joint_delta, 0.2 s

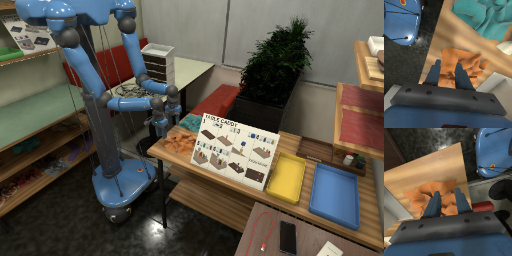R joints -20 15 84 1 -95 -64, 522 -53 83, 7 5 -100, -99 11 -6, 36. L joints -16 13 89 1 -97 -59, 521 86 95, 8 -5 -100, 96 25 7, 36. Torso joints 845. Base. Camera 1236 -959 915, -40 72 -56, 87 50 2

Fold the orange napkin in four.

R495519441490516543500 L500516447495515574500 B500500500
